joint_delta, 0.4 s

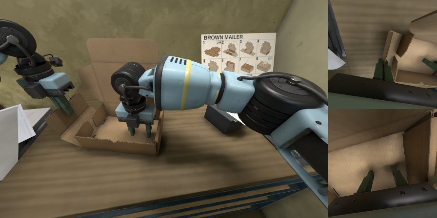R joints 131 -1 -91 77 -84 91 -94, 509 77 15, 0 0 -100, -15 -99 0, 50. L joints 137 54 -85 94 -78 102 -145, 539 314 100, 0 -7 -100, -13 -99 7, 2. Torso joints 283. Base. Head -1 40. Camera 235 -2 354, 77 -1 -64, -2 -100 0

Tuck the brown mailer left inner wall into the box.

R491499491499494493500501 L576412440525481545592498 T499 B500500500 E500499
